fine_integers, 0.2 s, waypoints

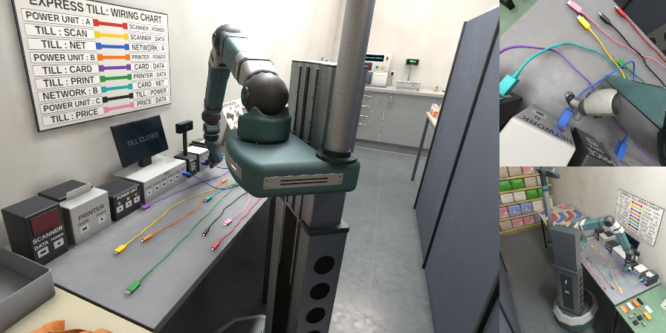R 140 -554 840, 42 -43 -80, -56 57 -60, 0, tips 53 55 112, 20 29 110, 5 37 70. Base. Camera 292 746 1343, -24 -90 -36, -97 24 5
14043,-55419,84014,-10508,25641,-8621,0,5301,5502,11220,2030,2880,11011,542,3662,7036,0,0,0

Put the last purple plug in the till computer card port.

13396,-54737,85003,-10509,25656,-8488,0,5276,5528,11214,2030,4180,11811,575,3739,7085,0,0,0
